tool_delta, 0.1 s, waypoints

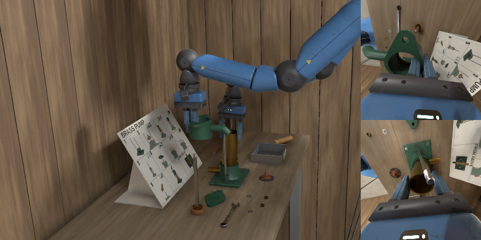R 158 537 1631, -8 100 3, -93 -9 36, 58. L 11 437 1424, 0 100 0, -93 0 37, 11. Base. Camera 1497, -2 27 96, 100 6 0

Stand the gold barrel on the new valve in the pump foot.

R500498498501499500490 L499498496501500500489 B500500500
